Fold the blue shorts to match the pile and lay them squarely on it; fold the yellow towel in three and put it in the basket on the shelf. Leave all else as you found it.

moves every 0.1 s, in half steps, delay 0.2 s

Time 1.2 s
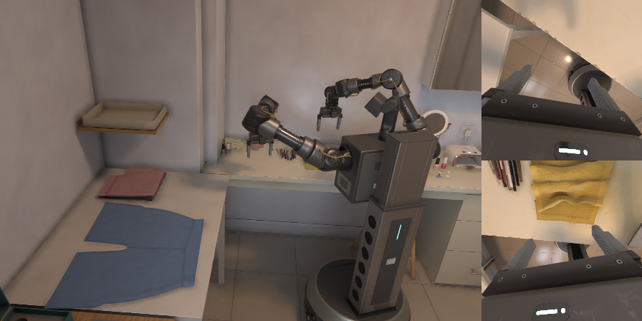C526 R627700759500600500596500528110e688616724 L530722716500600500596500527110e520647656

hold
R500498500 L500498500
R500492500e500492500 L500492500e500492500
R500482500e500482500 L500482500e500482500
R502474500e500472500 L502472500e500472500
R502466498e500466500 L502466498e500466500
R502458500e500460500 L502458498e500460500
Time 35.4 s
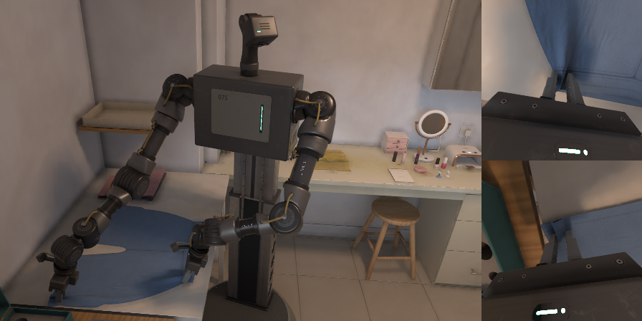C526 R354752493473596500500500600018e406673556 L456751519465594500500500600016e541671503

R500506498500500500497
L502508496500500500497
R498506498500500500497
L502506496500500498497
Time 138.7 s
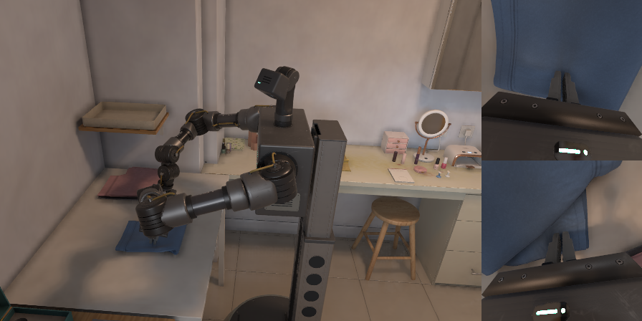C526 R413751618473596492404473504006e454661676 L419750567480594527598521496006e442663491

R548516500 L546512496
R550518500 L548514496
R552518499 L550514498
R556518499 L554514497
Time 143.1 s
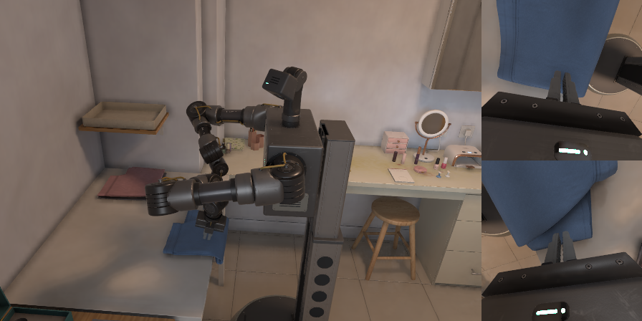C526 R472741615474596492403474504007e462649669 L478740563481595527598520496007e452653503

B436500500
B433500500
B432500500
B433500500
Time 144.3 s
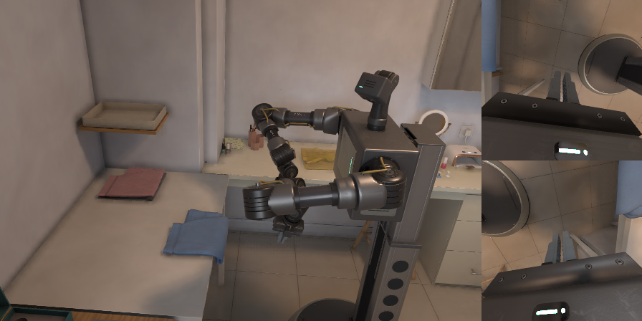C526 R543740613473596492404474504007e532649666 L548739561481594527598521496007e521654501

hold
hold
hold
hold
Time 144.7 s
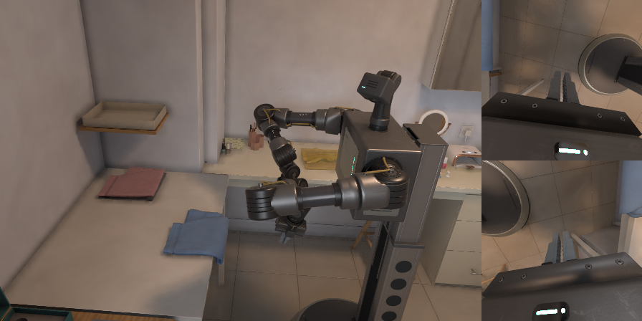C526 R542741613474596492404474504007e532649666 L548740561481595526598521496007e522654500

hold
hold
R494502502500498500540 L496502500500500500540
R474504509500492506540 L476504497502504506540
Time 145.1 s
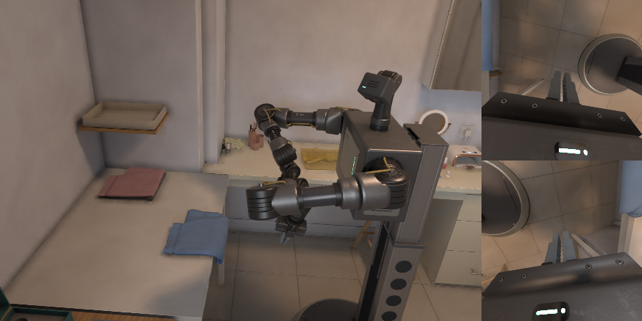C526 R543741613474596492404474504007e532649666 L549740561481595527598521496007e522654500

R449508517499488512540 L456508494503508514540
R431510523497492516540 L440512491503508520540
R427512522495498520540 L436512493505508524540
R433512521491506520540 L438512493505508526540
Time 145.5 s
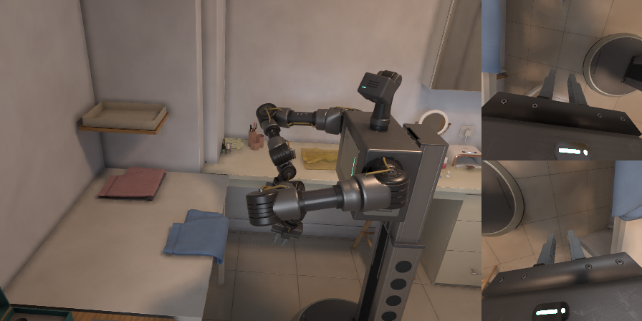C526 R534742615468594490405468499039e537652676 L541741560475592529595529492039e523656494

R441510515487512519540 L446512491505508526540
R451506510485518519533 L456510492505506522533
R460506508485522517500e532528536 L462508492505504520500
R470506505483524511500e527522525 L472506497503504516500
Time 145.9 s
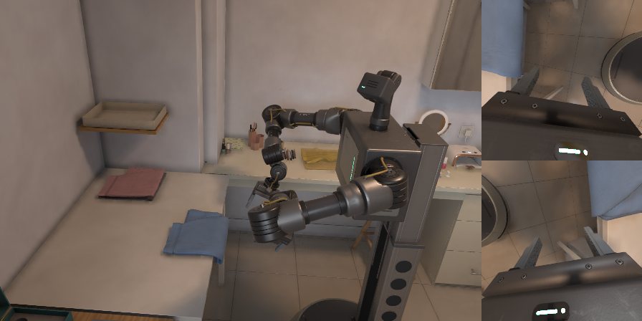C526 R521744619455588486411456509097e546658688 L530744558461586533589545489097e526663483

R478504503482524507500e525520523 L478504497503504514500
R484502501482526507500 L484502497503502512500
R488502501482526505500 L486502497502500510500
R490502500480526505500 L488502497502502508500
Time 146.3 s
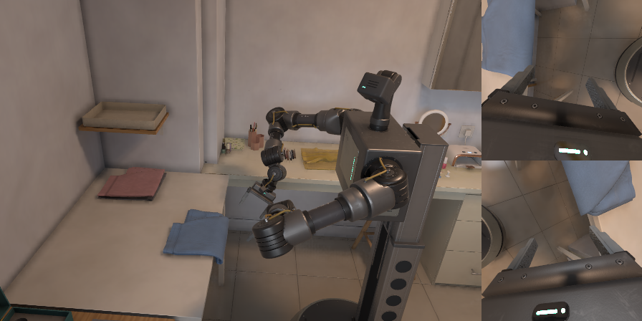C526 R516745620447583485417452529101e550662692 L525745558453581536583554488101e530669475

R492504500480528503500 L490504500502502508500
R492502500480528503500 L490504498502502508500
R490500496480528503500 L490500498502500508500
R492502498478528503500 L492502498502500508500
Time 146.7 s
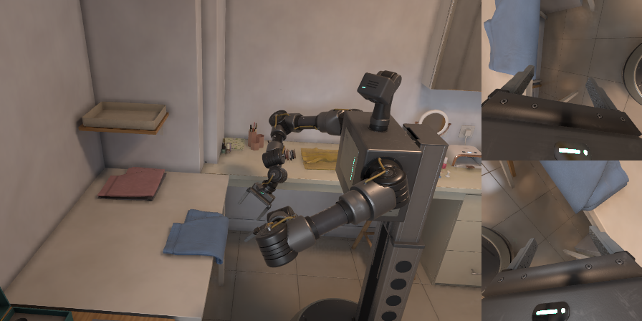C526 R514746620442580484426456551101e554667694 L522745557449577537580559487101e532672471

R490502498478528503500 L492502500504500508500
R492502500478528503500e518518509 L490502500502502508500
R492500500478528503500 L490502498502502508500
R494500498476528503500 L490500498502500508500
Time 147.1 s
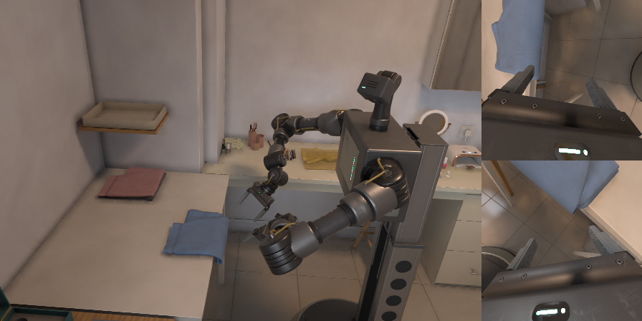C526 R512746620437576484439464571101e558671696 L521746557445574538576563488101e535675467

R494502498476528503500 L492502498502500508500
R494502498474528503500 L492502500502500510500
R494502498474526503500 L492502500502500510500
R494502498474526503500 L492502500504502508500
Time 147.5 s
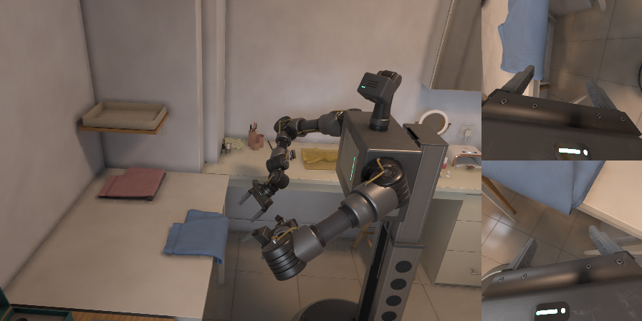C526 R511747619433573485455477587101e562676697 L519746557441570539573568488101e537677465

R492500496474528503500e514524499 L490500500504502508500
R492500496474528503500e512526495 L490502498502500508500
R492500496474528505500e512528493 L490502498502500510500
R494502498474528505500 L490502498502500510500
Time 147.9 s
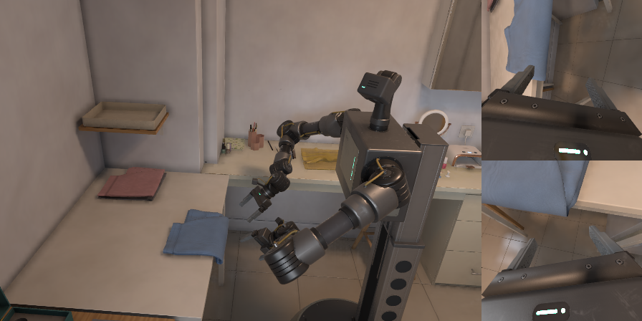C526 R510747619429569485474494596101e565681697 L517747556437566540568572489101e538679465

R494502498472526505500 L492502498502500510500e514524501
R494502496472526505500 L492502500502500510500e518530499
R494502494474526507500 L490502498502500510500e522534497
R494502494474526507500 L490502498502500510500e520532497
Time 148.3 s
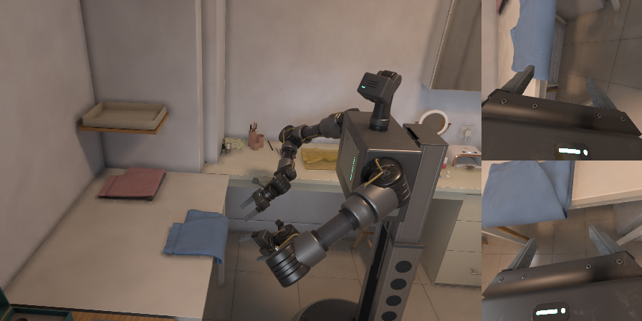C526 R508748618424564486492513599101e568687696 L515747556433562541563577489101e541684465

R494502496472526507500 L490502498503500510500e522532499
R494502496472526507500 L490504500503500512500e522532501
R494502494472526509500 L488504497501500512500e522532501
R494502492473526511500 L488504497501500512500
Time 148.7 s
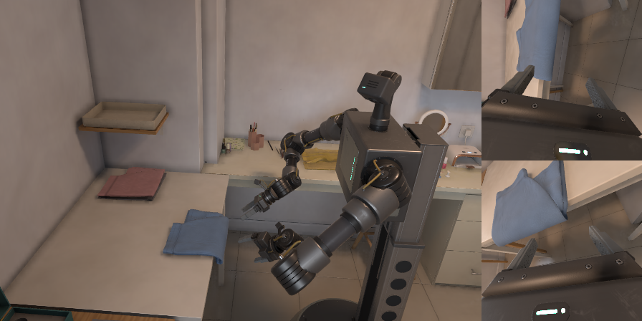C526 R508748617420558489509532594101e571695691 L513748555429556542558581490101e545690464

R494502494473524511500 L488504495501500512500
R494502494473524511500 L490502498503500514500
R494504494473524511500 L490502498503498514500
R496504492473524513500 L490504498501498514500
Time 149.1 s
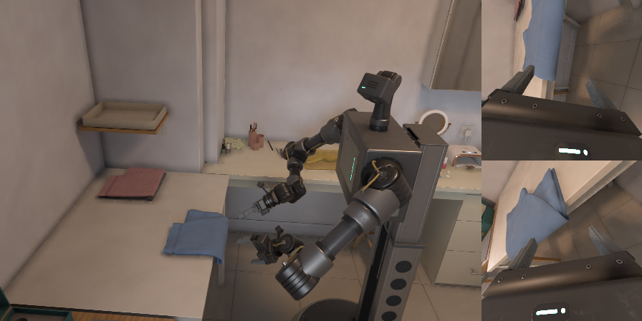C526 R506749616414551492522550584101e574704684 L511749555424549543550586491101e548695465

R496502492473522513500e534546462 L490504498501500512500
R497502490473522513500e544548460 L490504498501500512500
R498502492473522513500e548548458 L490504498503498514500
R498502492475520515500e546544456 L492502498503498514500
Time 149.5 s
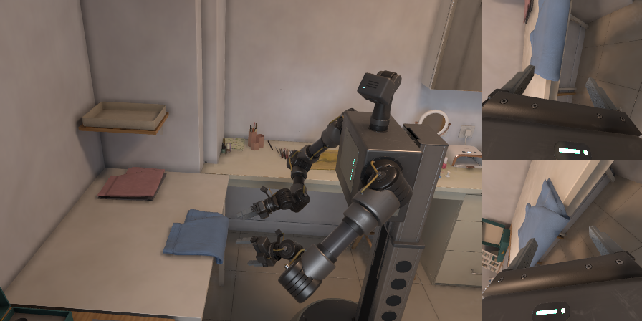C526 R506749614410543498530567568101e580713676 L509749554420541543542590492101e551699467

R498504490475520515500e544542456 L492504498501500514500e520524505
R499502488475518515500e542538454 L490502498501500514500e522524501
R499502488475518515500e542536452 L492504496501498514500e524526503
R498502490477518517500e543534450 L490502498503498514500e524524505
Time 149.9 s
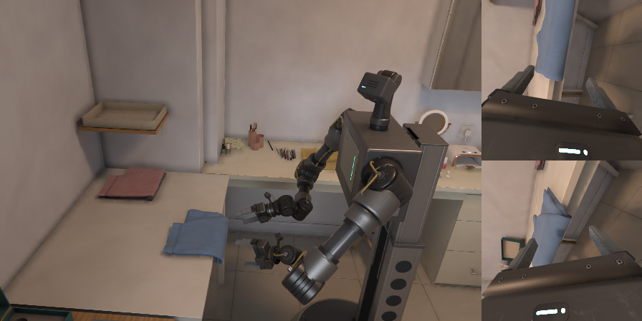C526 R505750612406534504531581551101e589722667 L507750554416533543533594494101e554703468

R498504490477518517500e543530448 L492504498501498514500e524524505
R500504490477516517500e541528448 L490502498503498514500e524522505
R500502490477516517500e539524446 L490502498503498514500e524522505
R500502490479516517500e537522444 L492504498501498514500e524522507
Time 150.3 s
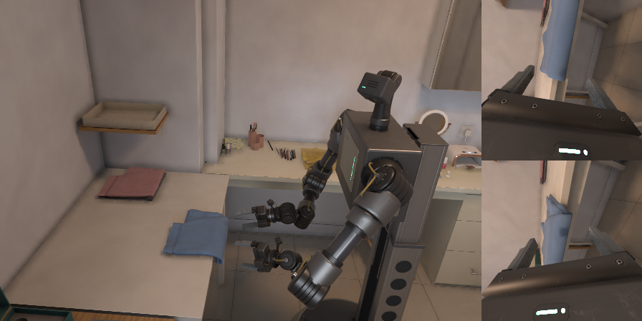C526 R505751610403524511526591533101e597728657 L505751553412523542524597496101e559708469

R499502488481514517500e535520440 L492504498501498514500e522522509
R501502488481514517500e533516440 L492504498501498514500e522520509
R501502488481514519500e531512439 L492502498503498514500e521520511
R501502488483512519500e529510437 L492502498503498514500e523520513
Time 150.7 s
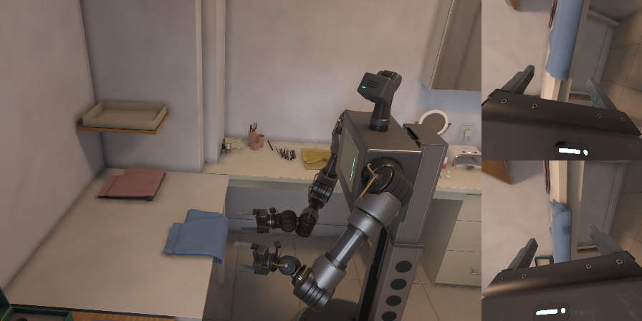C526 R505751608403514518517597517101e605732645 L503751553410514541514599497101e563712471

R501504488483512519500e525508437 L492504496503498514500e523520513
R500502490485512519500e515504441 L492504496501498514500e521520515
R500502490487510517500e509500444 L494504498501498514500e521518517
R498502494491506512500e506500464
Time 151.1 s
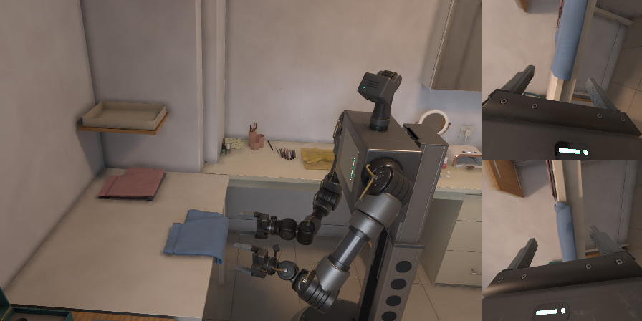C526 R505752606403503526505600504101e609734632 L501752552409504540504600500101e568716474

L498500500
hold
hold
hold
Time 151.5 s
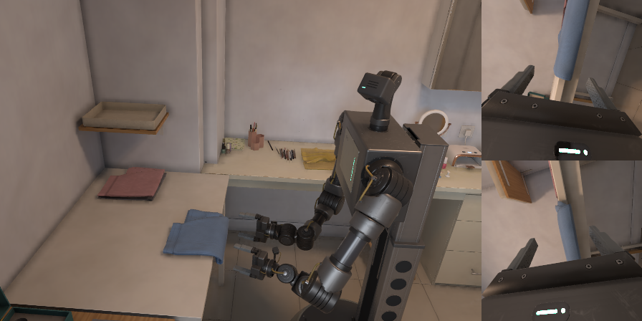C526 R505752605404500528500600500101e610734628 L501752552408500540500600500101e569718475

R492500502 L494500504
R484500505 L486500507
R476500509 L475500511
R469500510 L471500513
R463498512 L467500514
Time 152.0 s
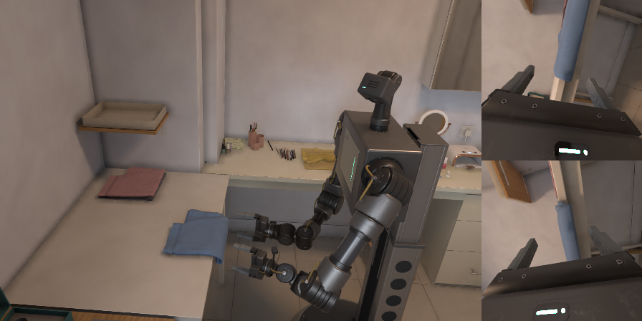C526 R503752605404500528500600500101e608733628 L499752553408500540500600500101e568718476

R461500510 L463500516
R459500512 L461500516
R459500512 L463500518
R463500510 L465500516
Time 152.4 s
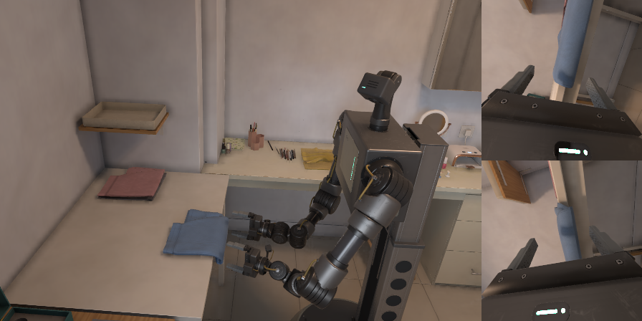C526 R495752608404500528500600500101e603733627 L492752556408500540500600500101e565717480

R467498510 L469498514
R472500509 L475500511
R478500507 L482500507
R488500503 L488500505
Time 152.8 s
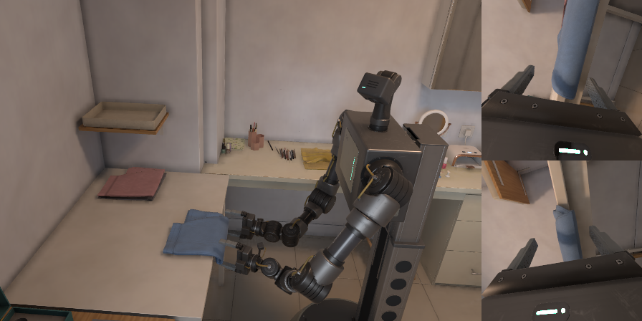C526 R488752610404500528500600500101e598731627 L485752559408500540500600500101e563716484

hold
hold
hold
R502500500500500500495 L502498500500500500495
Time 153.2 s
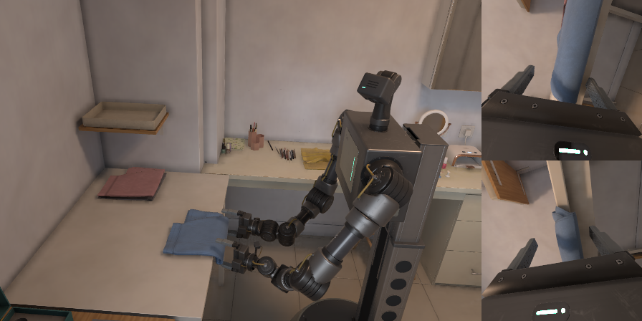C526 R486752611404500528500600500101e597731627 L483752560408500540500600500101e562716485

R504500500 L504498500
R506500498 L506500498500500500495
R508498498e500500504 L508500498500500500495
R510498498500500500495 L510500498500500500495
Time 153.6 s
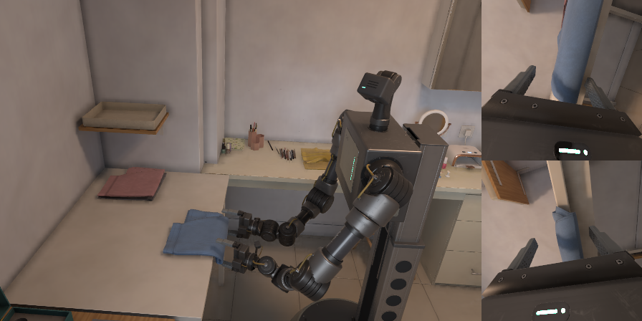C526 R486752611404500528500600500096e597731627 L483752560408500540500600500094e563716485

R510498500 L512498501500500500495
R510500500500500500495 L512500501500500500495
R508500500 L508500500500500500495
R504500500500500500495 L504500498500500500495
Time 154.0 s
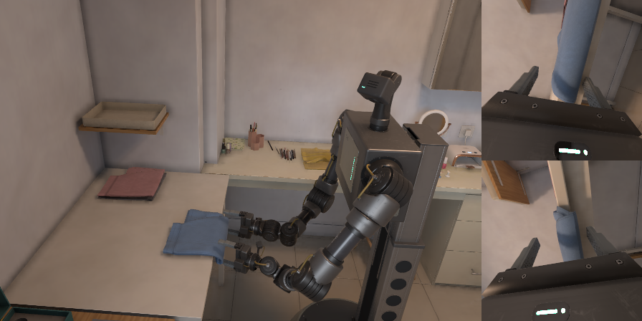C526 R488752610404500528500600500086e598731628 L486752560408500540500600500084e563717484

L502500500500500500495
R500500500500500500495 L500500500500500500495
L500500500500500500495
R500500500500500500495 L500498500500500502495
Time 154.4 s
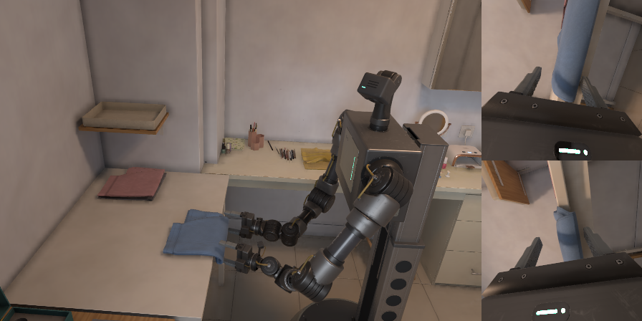C526 R489752610404500528500600500076e598732628 L486752560408501540501600500074e564717484

L500500500500500500495
R500498500500500500495 L500500500500500500495e494496504
L500500500500500500495
R500500500500500500495 L500500500500500500495
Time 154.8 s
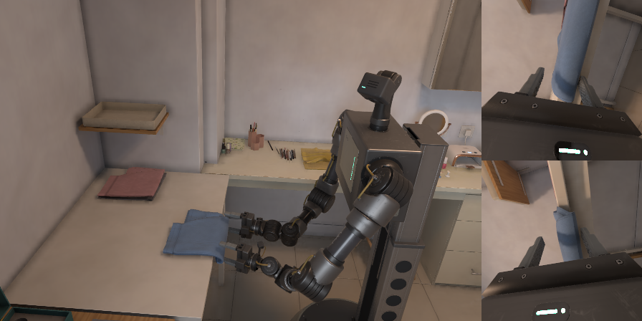C526 R489752610404500528500600500066e598732628 L486752560408500540500600500064e563716484

L500500500500500500495
R500500500500500500495 L500498500500500500495
L500498500500500500495
R500500500500500500495 L500500500500500500495
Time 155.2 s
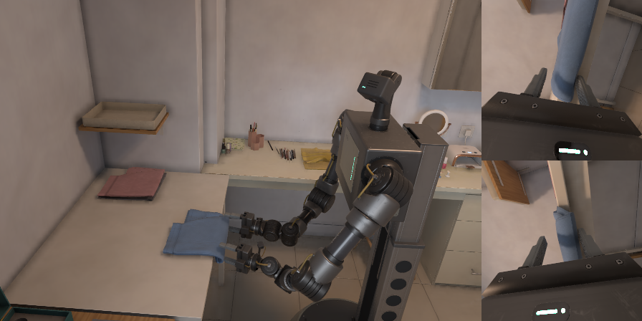C526 R489752610404500528500600500056e598731628 L486752560408500540500600500054e563716484

L500500500500500500495
R500500500500500500495 L500500500500500500495
L500498500500500500495
R500498500500500500495 L500500500500500500495
